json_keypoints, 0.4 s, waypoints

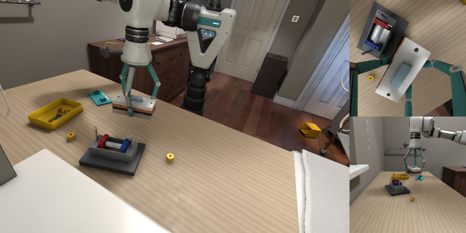R 605 -84 905, -1 0 -100, -98 -21 1, 62, tips 0 -46 199, 27 19 198, -28 19 198. Base. Camera 1042 172 1214, -80 -22 -55, -35 93 14
{"arm": {"points": [605.9, -83.7, 1024.6, 645.0, -75.3, 904.2, 564.9, -92.6, 904.9], "thumb": [0.0, -45.8, 199.1], "index": [26.5, 18.9, 198.4], "middle": [-28.3, 18.6, 198.1]}, "base": [0.0, 0.0, 0.000]}

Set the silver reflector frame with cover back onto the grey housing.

{"arm": {"points": [686.8, -87.5, 1052.6, 719.3, -80.6, 932.5, 654.3, -95.1, 932.6], "thumb": [0.0, -13.6, 192.5], "index": [21.3, -5.2, 194.0], "middle": [-24.0, -2.6, 194.1]}, "base": [-0.1, -0.1, 0.000]}
